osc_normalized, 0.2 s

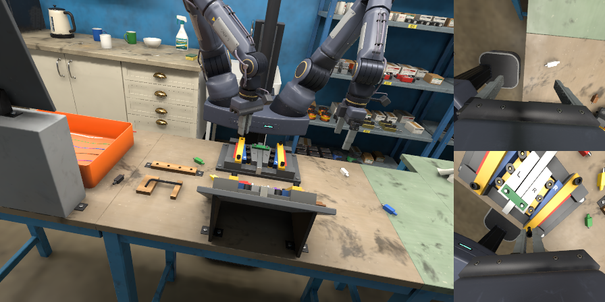R 370 -38 84, 0 0 -100, 73 -68 0, 12. L 347 299 102, 0 -1 -100, 100 0 0, 108. Base. Camera 1174 -26 487, -85 -6 -52, -14 99 10

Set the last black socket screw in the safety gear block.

[0.001, -0.003, -0.029, 0.000, 0.000, 0.000, 1.00, 0.000, 0.000, 0.000, 0.000, 0.000, 0.000, -0.96, 0.000, 0.000, 0.000]
